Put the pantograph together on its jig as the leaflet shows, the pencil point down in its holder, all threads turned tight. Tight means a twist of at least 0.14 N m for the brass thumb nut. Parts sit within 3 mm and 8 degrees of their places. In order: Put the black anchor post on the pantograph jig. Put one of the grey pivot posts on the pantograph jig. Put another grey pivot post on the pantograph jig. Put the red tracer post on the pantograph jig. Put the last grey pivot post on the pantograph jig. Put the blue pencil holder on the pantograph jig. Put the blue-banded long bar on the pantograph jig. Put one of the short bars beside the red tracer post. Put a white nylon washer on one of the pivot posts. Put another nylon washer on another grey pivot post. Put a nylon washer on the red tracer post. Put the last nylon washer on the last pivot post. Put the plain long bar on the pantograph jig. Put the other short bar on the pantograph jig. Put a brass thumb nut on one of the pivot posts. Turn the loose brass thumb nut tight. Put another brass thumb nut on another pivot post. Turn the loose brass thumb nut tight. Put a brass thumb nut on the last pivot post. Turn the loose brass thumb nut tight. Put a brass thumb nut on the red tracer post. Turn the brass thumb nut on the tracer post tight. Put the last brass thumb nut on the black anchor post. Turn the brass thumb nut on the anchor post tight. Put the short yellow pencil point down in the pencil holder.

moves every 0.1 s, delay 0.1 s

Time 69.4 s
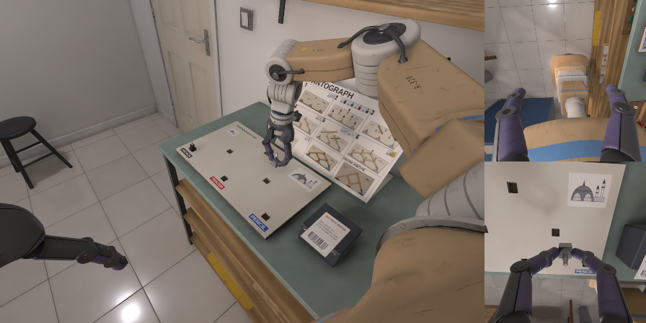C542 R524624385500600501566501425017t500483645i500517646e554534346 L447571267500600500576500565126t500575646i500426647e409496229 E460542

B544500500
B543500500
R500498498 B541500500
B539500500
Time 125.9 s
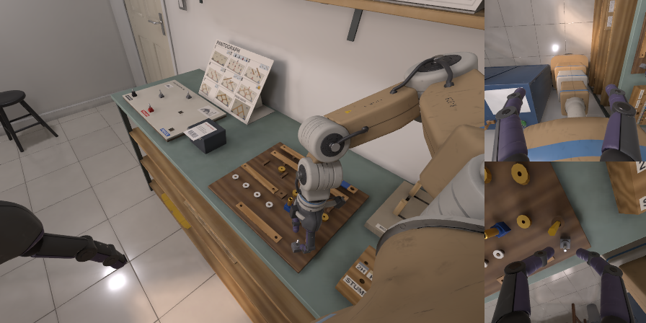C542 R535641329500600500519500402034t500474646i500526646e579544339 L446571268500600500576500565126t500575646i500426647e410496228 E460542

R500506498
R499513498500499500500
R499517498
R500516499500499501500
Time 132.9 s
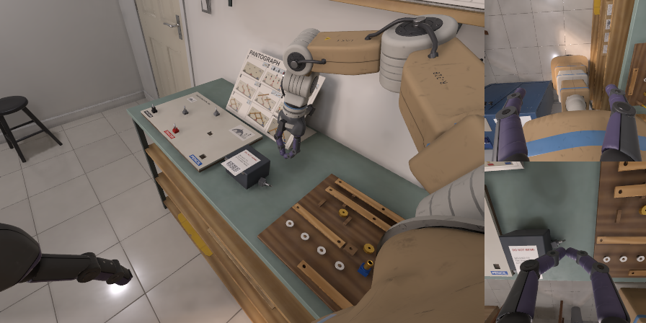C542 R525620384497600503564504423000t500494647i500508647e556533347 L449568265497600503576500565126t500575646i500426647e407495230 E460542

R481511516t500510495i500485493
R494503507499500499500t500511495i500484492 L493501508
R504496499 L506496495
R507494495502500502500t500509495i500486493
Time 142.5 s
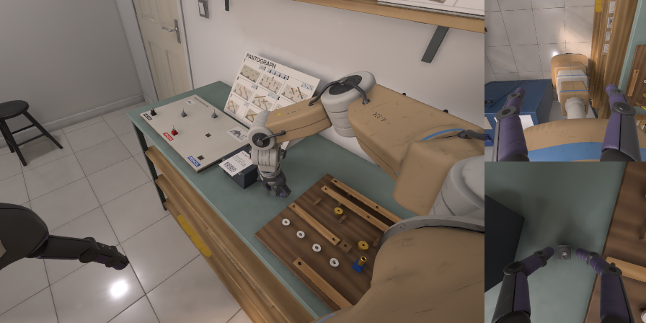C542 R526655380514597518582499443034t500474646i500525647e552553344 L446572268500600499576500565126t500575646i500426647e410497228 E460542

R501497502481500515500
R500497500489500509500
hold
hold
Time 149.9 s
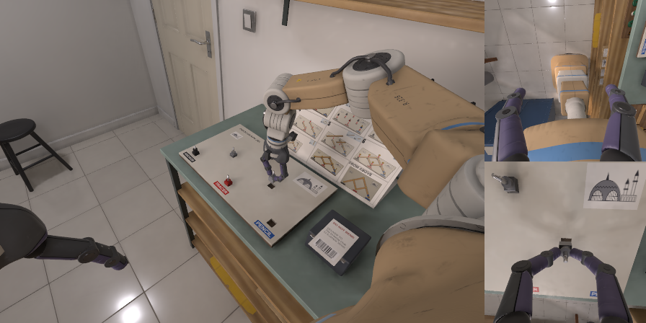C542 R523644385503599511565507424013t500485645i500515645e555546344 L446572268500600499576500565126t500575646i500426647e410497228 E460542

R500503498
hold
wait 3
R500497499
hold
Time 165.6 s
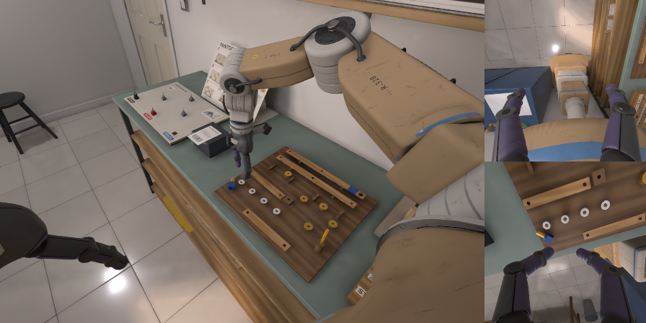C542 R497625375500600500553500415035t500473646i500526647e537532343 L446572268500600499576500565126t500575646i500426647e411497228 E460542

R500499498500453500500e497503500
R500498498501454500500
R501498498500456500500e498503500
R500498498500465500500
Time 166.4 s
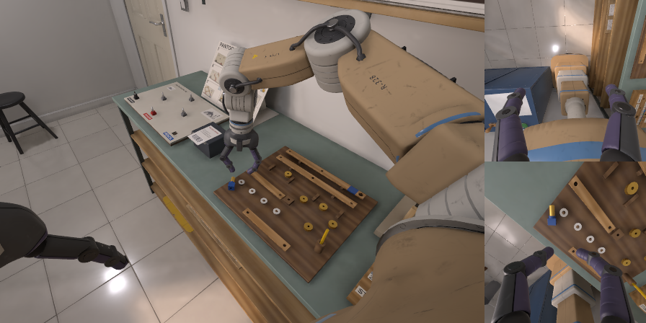C542 R497625374500600500599500489036t500473646i500526647e537531343 L446572268500600499576500565126t500575646i500426647e411497228 E460542

hold
B502500500
B509500501
B519499501
B526498501
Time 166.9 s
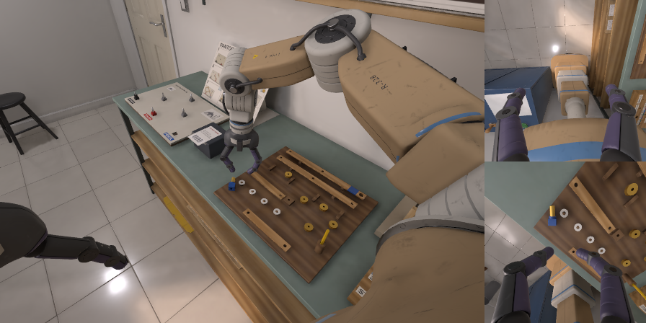C542 R497624375499600501599501489036t500473646i500526647e535532345 L446572268500600499576500565126t500575646i500426647e409497230 E460542

B527499501
B521499501
B512499501
R503495495500500500500
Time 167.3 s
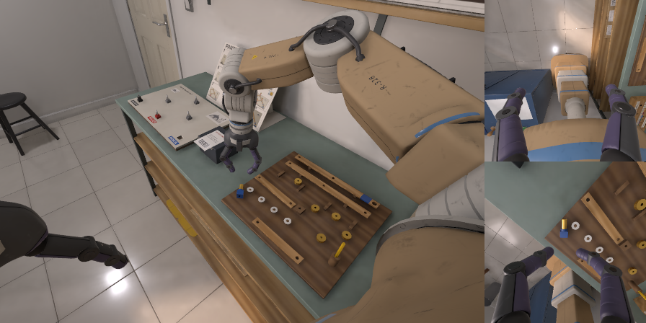C543 R498625374500600500599500489036t500473646i500526647e538531342 L447572268501600499576500565126t500575646i500426647e412497227 E460542

hold
hold
hold
hold
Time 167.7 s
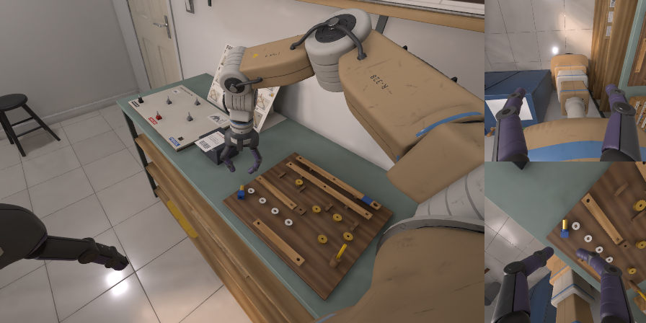C542 R497624375500600500599500489036t500473646i500526647e536531343 L446572268500600499576500565126t500575646i500426647e410497228 E460542

R500499498
hold
hold
hold
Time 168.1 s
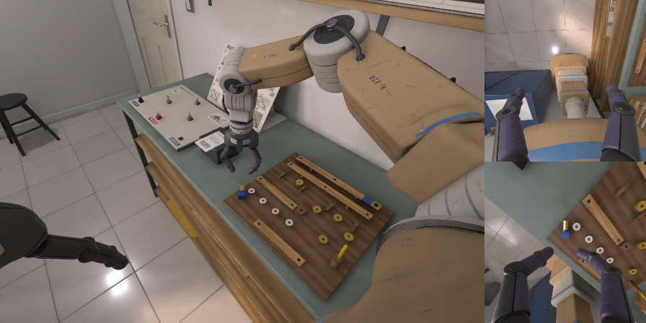C542 R497625374500600500599500489036t500473646i500526647e536531343 L446572268500600499576500565126t500575646i500426647e411497228 E460542

hold
R500508498
R500519498e495518502
R501532498e493529501
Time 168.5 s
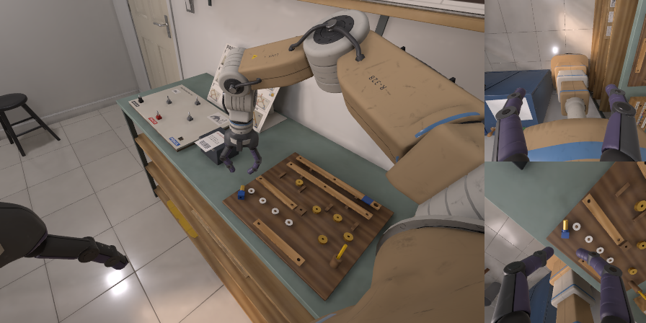C542 R497627374500600500599500489036t500473646i500526647e536534343 L446572268500600499576500565126t500575646i500426647e411497228 E460542

R501539498501500500500e491530499
R500535498
R500524498
R500512498
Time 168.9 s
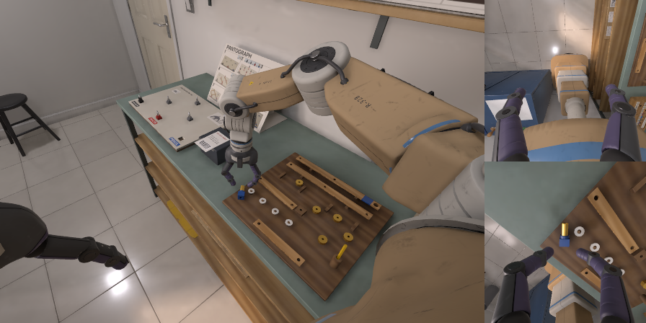C542 R497642374500600500599500489036t500473646i500526647e533545342 L446572268500600499576500565126t500575646i500426647e411497228 E460542

hold
hold
hold
R500506499
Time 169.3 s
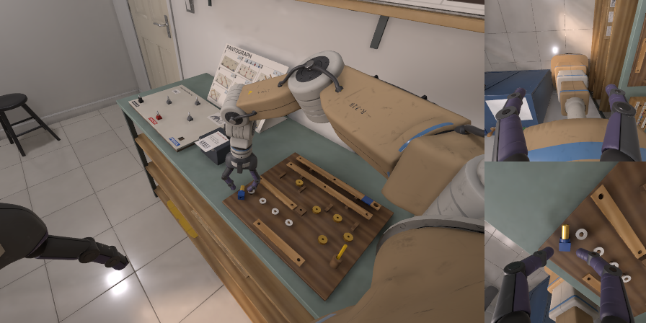C542 R497645374500600500599500489036t500473646i500526647e533545342 L446572268500600499576500565126t500575646i500426647e411497228 E460542

R500513499500499500500
R500514498
R500511498
R500509498
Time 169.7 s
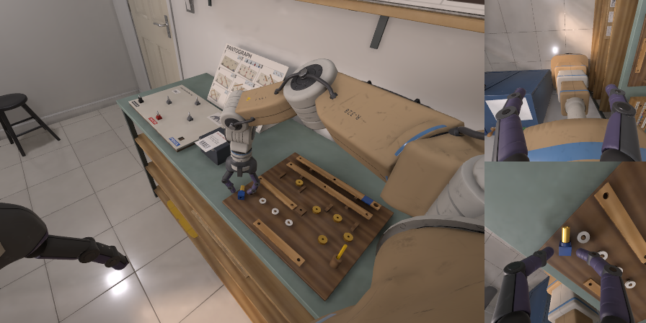C542 R497650375500600500599500490036t500473646i500526647e530550341 L446572268500600499576500565126t500575646i500426647e411497228 E460542

R501507498
R501503498
R500500498
hold
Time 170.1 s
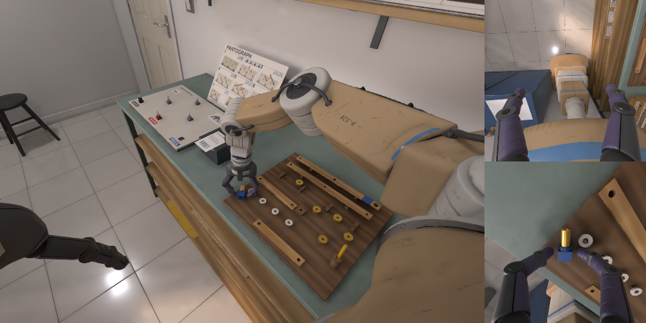C542 R497653375500600500599500490036t500473646i500526647e529552341 L446572268500600499576500565126t500575646i500426647e411497228 E460542

Rt500505500i500495500
hold
Rt500505500i500495500
Rt500505500i500495500
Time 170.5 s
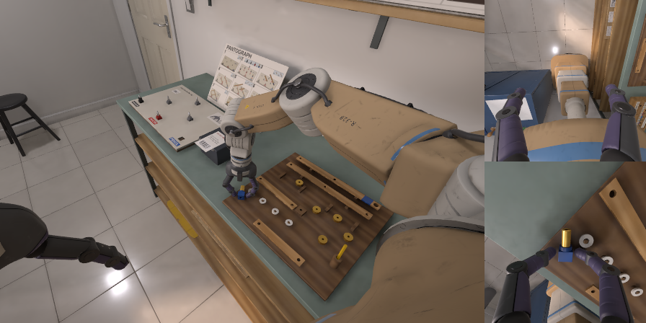C542 R497653375500600500599500490026t500478646i500521647e529552341 L446572268500600499576500565126t500575646i500426647e411497228 E460542

Rt500505500i500495500
Rt500505500i500495500
Rt500505500i500498500
Rt500503499i500495498
Rt500505497i500490496
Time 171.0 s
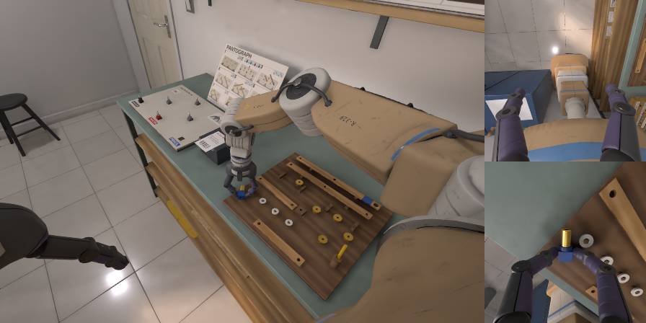C542 R497653375500600500599500490018t500483647i500518647e529552341 L446572268500600499576500565126t500575646i500426647e411497228 E460542

Rt500508496i500486494
Ri500487495
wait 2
R501493498
R501487498
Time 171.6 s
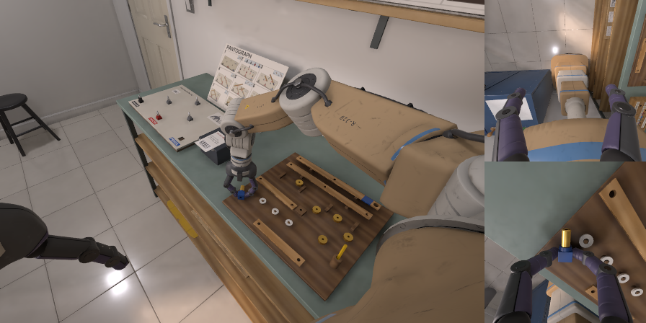C542 R497653375500600500599500490017t500483646i500517646e530551341 L446572268500600499576500565126t500575646i500426647e411497228 E460542

R500479498
R500470498
R500456498
R501445498
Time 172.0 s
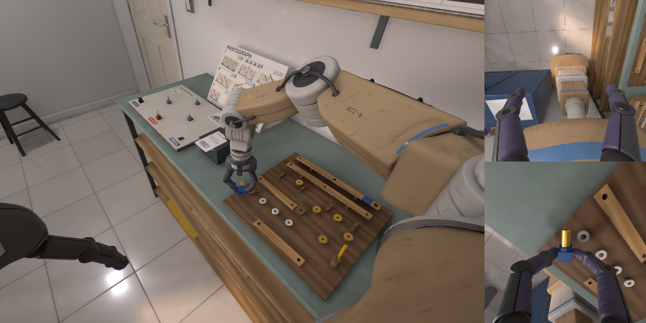C542 R497643375500600501599500490017t500483646i500517646e534543343 L446572268500600499576500565126t500575646i500426647e411497228 E460542

R501449497
R501463497
R500480498
R500492498
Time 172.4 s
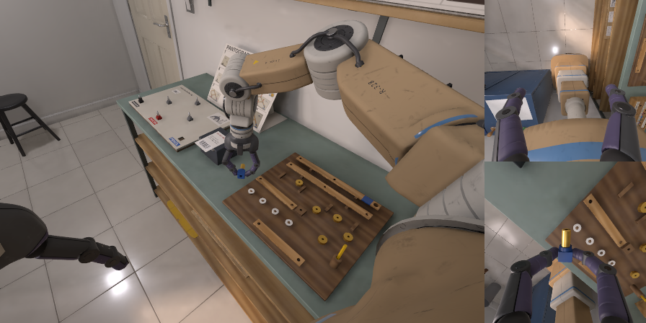C542 R497625375500600501599500490017t500483646i500517646e537533343 L446572268500600499576500565126t500575646i500426647e411497228 E460542

hold
hold
R499498497508501498500
R497498497517503495500
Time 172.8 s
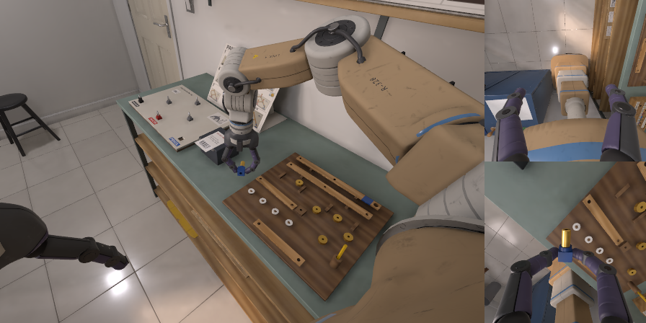C542 R497625375500600501599500489017t500483646i500517646e537533343 L446572268500600499576500565126t500575646i500426647e411497228 E460542

R494498496526504493500
R492499496532504493500
R491500497536504493500
R491500497537504493500
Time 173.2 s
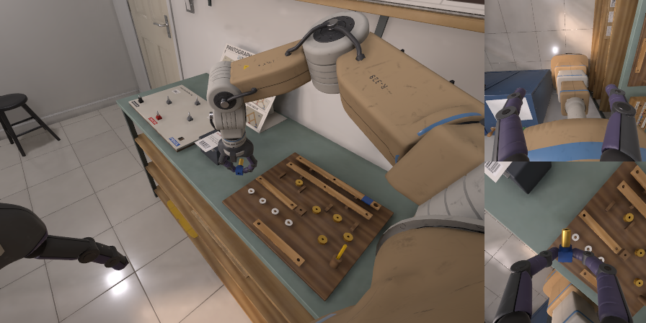C542 R495625375510592539598496483017t500483646i500517646e530533341 L446572268500600499576500565126t500575646i500426647e410497228 E460542

R491501497537504493500e433523473
R491502497536503494500e427526460
R493500498530502495500e435527455
R495497499521502497500e455520463
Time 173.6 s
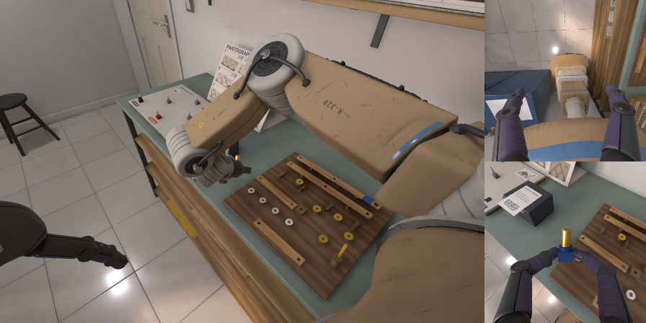C542 R492625376519561577597498477017t500483646i500517646e504541328 L446571268500600499576500565126t500575646i500426647e411496228 E460542

R497498499510501499500e479512480
hold
R501498500
hold
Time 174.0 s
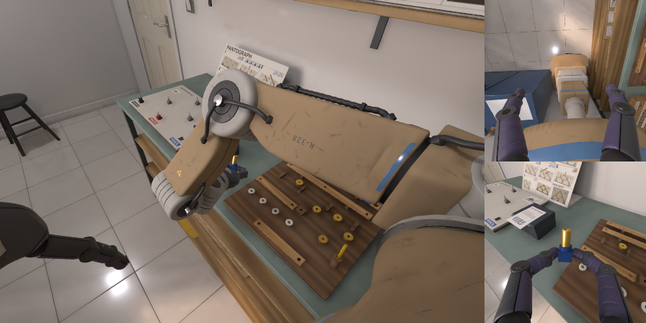C542 R491625376521550584597500475017t500483646i500517646e499544323 L447572268500600499576500565126t500575646i500426647e411497229 E460542

hold
hold
B496500500
B485500500
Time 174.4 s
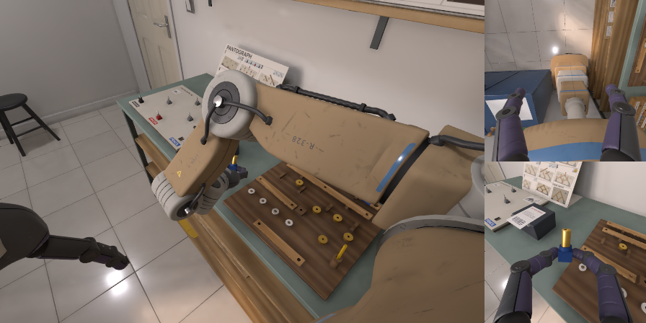C542 R491625376521550584597500475017t500483646i500517646e499544322 L447572268500600499576500565126t500575646i500426647e411497228 E460542

B475500499
B474500499
B483499500
hold
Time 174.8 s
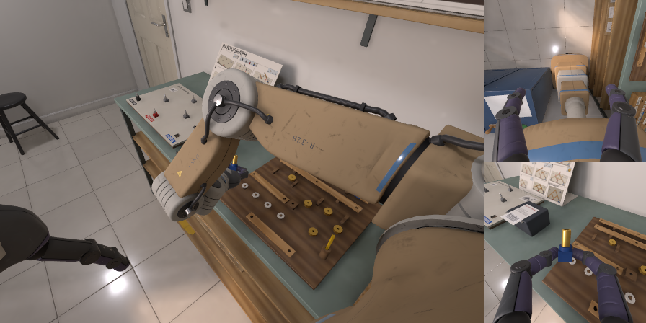C542 R491625377521550584597500475017t500483646i500517646e498544325 L446572268500600500576500565126t500575646i500426647e410497230 E460542

hold
hold
hold
hold
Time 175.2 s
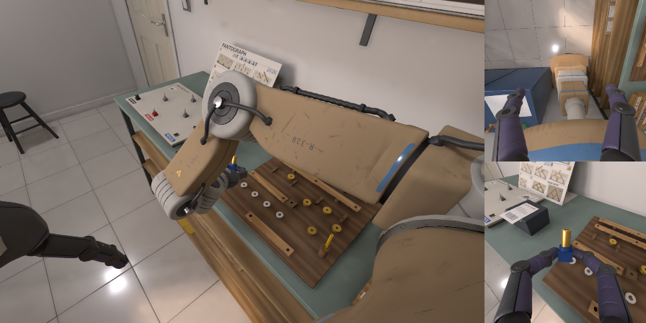C542 R491626376521550584597500475017t500483646i500517646e500544322 L447573268501600499576500565126t500575646i500426647e412497228 E460542

hold
hold
hold
R500509499 L500499499
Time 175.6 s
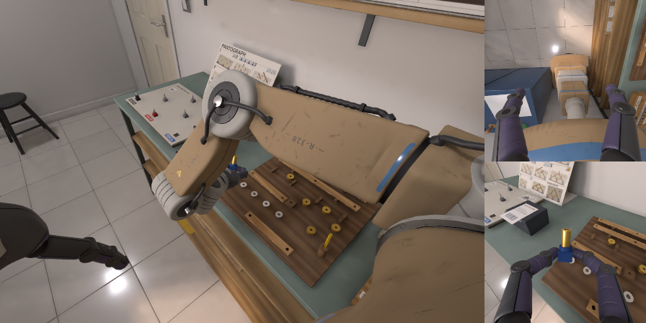C542 R491625376521550584597500475017t500483646i500517646e499544323 L446572268500600499576500565126t500575646i500426647e411497229 E460542

R500521498
R500536497501500500500
R499544497
R500539498
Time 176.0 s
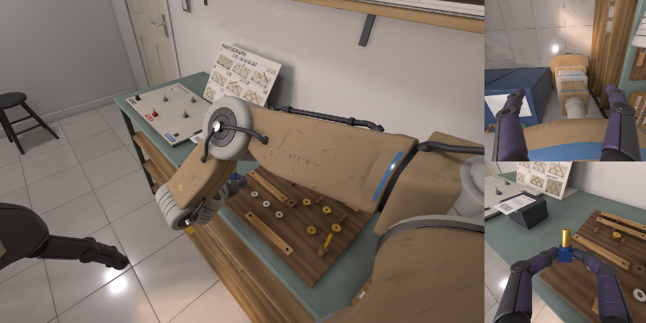C542 R491639376522549584597500475017t500483646i500517646e499558320 L447572268500600499576500565126t500575646i500426647e411497229 E460542

R500528498
R501514498
hold
hold
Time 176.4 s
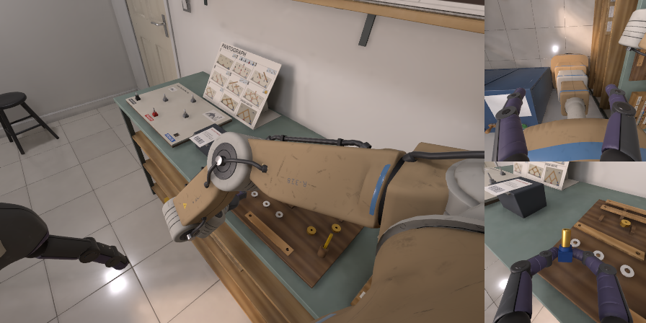C542 R491647376522549584597500475017t500483646i500517646e499566317 L447572268500600499576500565126t500575646i500426647e411497228 E460542

R500498499
hold
R500499499e503504501
R501504499501500500500e504510499
R502508500e502515495
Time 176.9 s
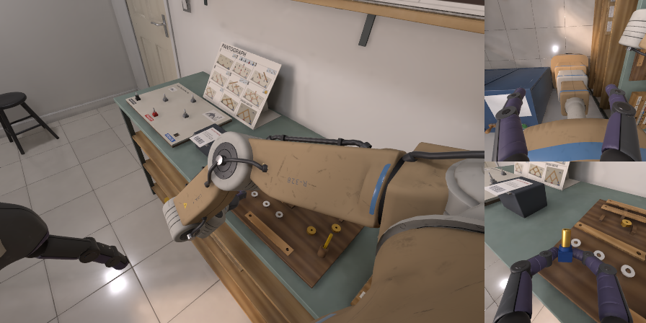C542 R490647376522549584597500475017t500483646i500517646e500567317 L447572268500600499576500565126t500575646i500426647e411497229 E460542

R501510499501500500500e502515493
R501508499501500500500e503513494
R501507499e503512495
R501505499e502509496
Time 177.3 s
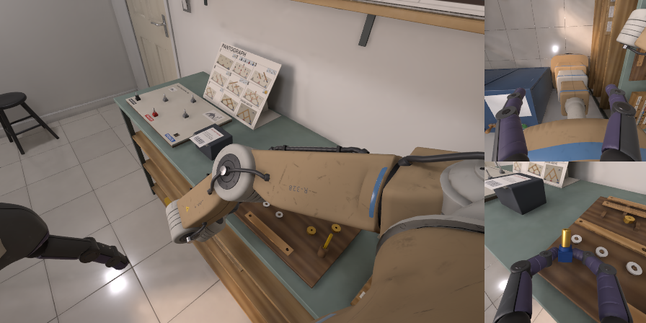C542 R491652376522548585597500475017t500483646i500517646e501573315 L447572268500600499576500565126t500575646i500426647e411497229 E460542

R501502499e501505498
hold
hold
hold
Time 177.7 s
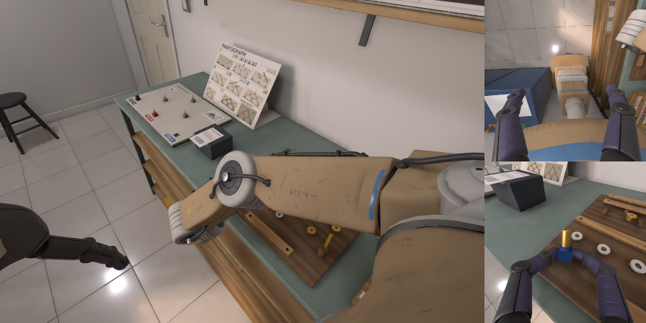C542 R491653376522548585597500475017t500483646i500517646e502574315 L447572268500600499576500565126t500575646i500426647e411497229 E460542

hold
hold
hold
R502498500
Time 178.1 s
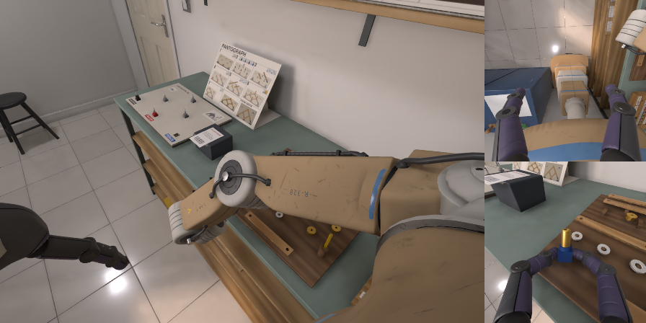C542 R491653376522548585597500475017t500483646i500517646e502574315 L447572268500600499576500565126t500575646i500426647e411497229 E460542

hold
hold
hold
R500499497i500490497
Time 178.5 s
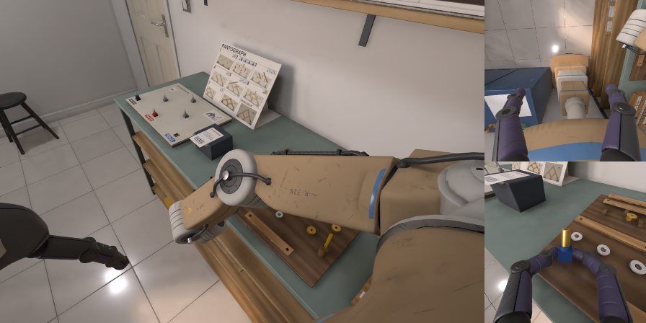C542 R491653376522548585597500475017t500483646i500517646e502573315 L447572268500600499576500565126t500575646i500426647e411497229 E460542

R500500496t500506498i500491498
R500500495i500492498e502505499
R500500495t500505498i500493498e502506499
R500501495e502505498
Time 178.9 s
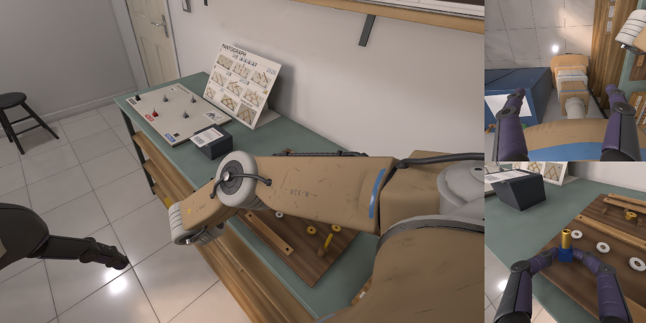C542 R491654375522548585597500475017t500483646i500517647e502575315 L447572268500600499576500565126t500575646i500426647e411497229 E460542

R500501494t500504499i500495498e500505497
Rt500501500i500498500e501504499
Rt500499500i500501500
Rt500497500i500503500
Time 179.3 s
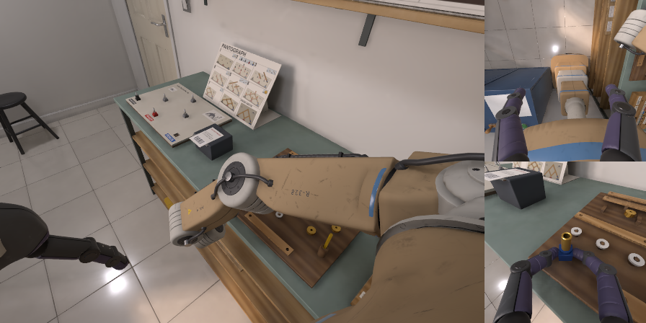C542 R490654374522548585597500475019t500482646i500518647e503576315 L447572268500600499576500565126t500575646i500426647e411497229 E460542

Rt500495500i500505500
Rt500491500i500509500
Ri500507500
hold
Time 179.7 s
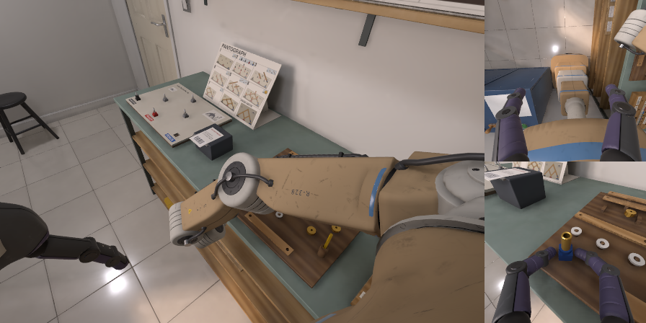C542 R490655374522548585597500475035t500474646i500526647e503576315 L447572268500600499576500565126t500575646i500426647e411497229 E460542

hold
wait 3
R501488499
R501478499e503487513
R499471499e498476513
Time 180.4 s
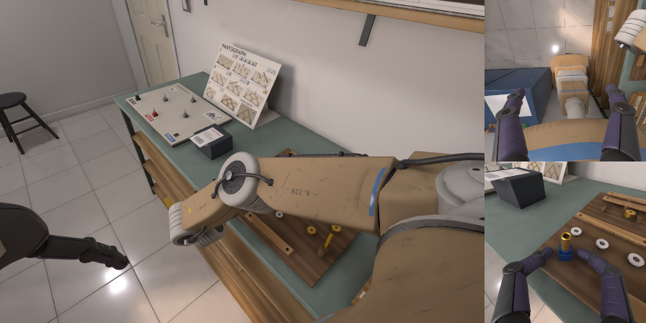C542 R490652374522548585597500475038t500472646i500527647e504573318 L447572268500600499576500565126t500575646i500426647e411497229 E460542

R500469500497500500500e492466512
R502470501488500502500e503451525
R504475502479501505500e523444538
R503479502471501507500
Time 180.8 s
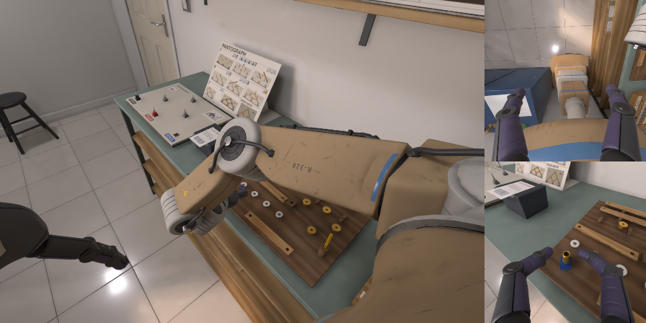C542 R490641374520557579597500476038t500472646i500527647e506554328 L447572268500600499576500565126t500575646i500426647e411497229 E460542

R502483502467501508500
R501485503466501509500
R500485503465500510500
R500485503466500510500e535491514
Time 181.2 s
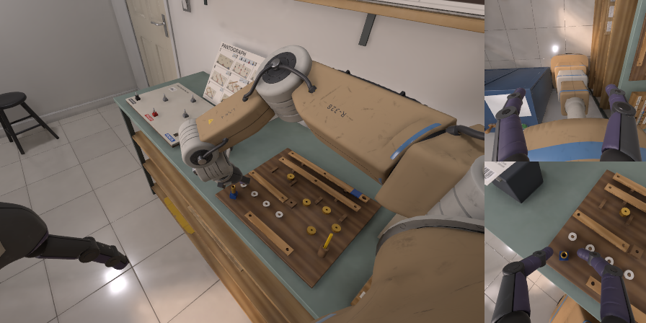C542 R491635375513588546597499474038t500472646i500527647e525538340 L447572268500600499576500565126t500575646i500426647e411497228 E460542

R500486503467500510500
R501488503472500508500
R500491502480499506500
R500494499489500504500
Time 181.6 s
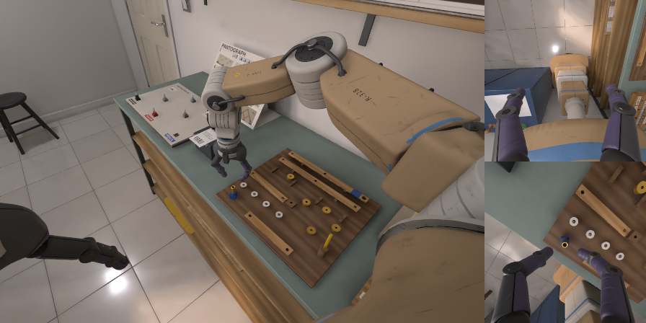C542 R490631375502600506597499475038t500472646i500527647e528539341 L446572268500600499576500565126t500575646i500426647e410497228 E460542

R500497498496500502500
R501498498
hold
hold
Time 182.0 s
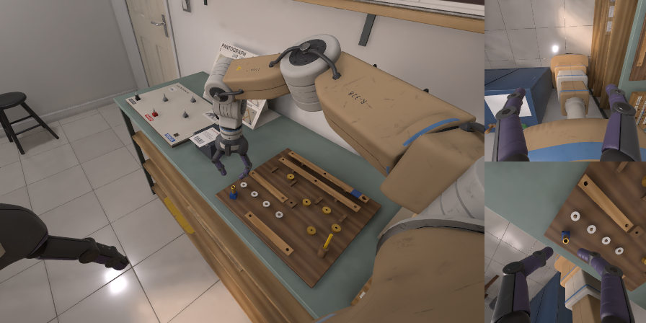C542 R490630375500600499597500475038t500472646i500527647e528539341 L446572268500600499576500565126t500575646i500426647e411497228 E460542

hold
R500498497
hold
R500498497
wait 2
R501489497500501500500
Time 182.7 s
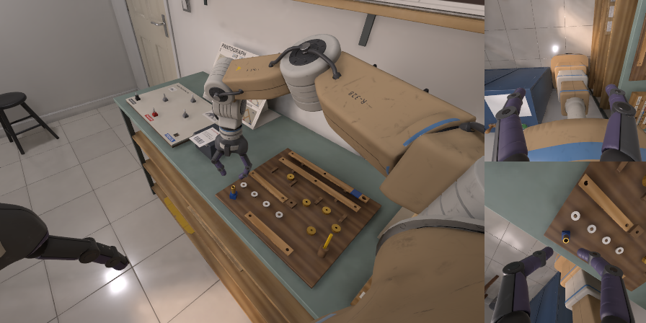C542 R490630375500600499597500475038t500472646i500527647e528539341 L446572268500600499576500565126t500575646i500426647e411497228 E460542

R501481497
R501483498500501500500
hold
hold
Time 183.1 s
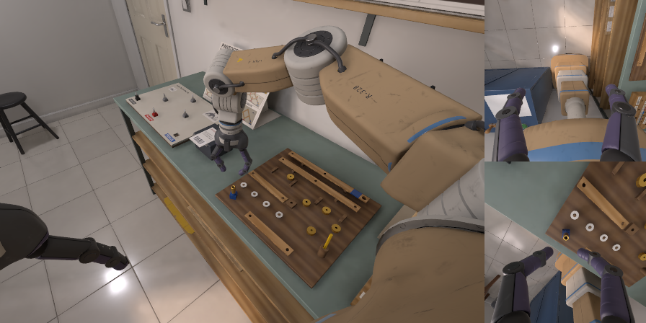C542 R490625375500600499597500474038t500472646i500527647e529536341 L446572268500600499576500565126t500575646i500426647e411497228 E460542

hold
R500507497t500502500i500496499
R501517497t500504499i500492498
R501528498t500501500i500497499
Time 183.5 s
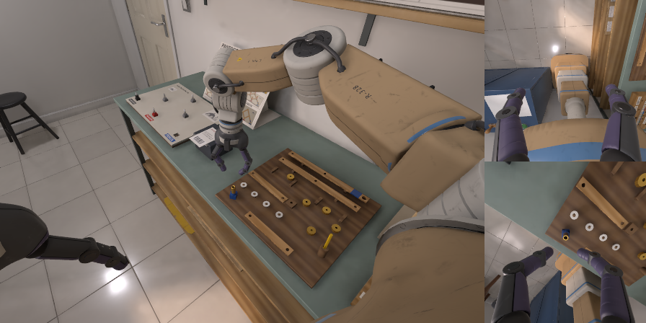C542 R490628375500600499597500474035t500473646i500526646e528538341 L446572268500600499576500565126t500575646i500426647e411497228 E460542

R501533499t500504499i500494499
R501529498501499500500t500499501i500503501
R501521498
R500509498
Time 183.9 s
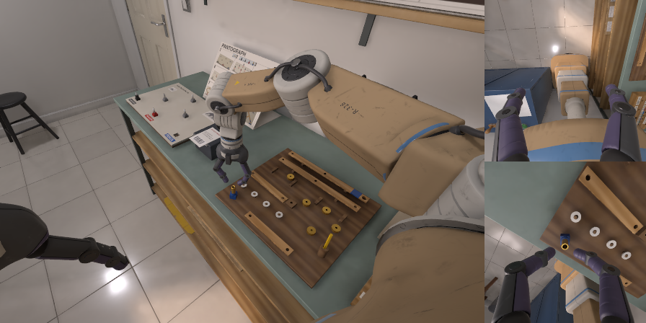C542 R491641375500600499597500475030t500475646i500522646e525546340 L446572268500600499576500565126t500575646i500426647e411497228 E460542

hold
hold
hold
R501506498
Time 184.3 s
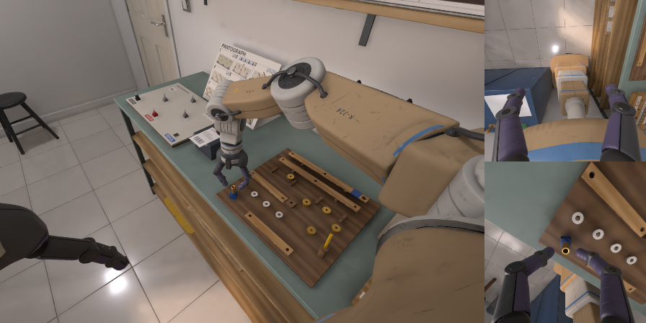C542 R490642375500600499597500475034t500474646i500525646e525547340 L446572268500600499576500565126t500575646i500426647e411497228 E460542

R501514497
R501517497
R501515497
R501512498
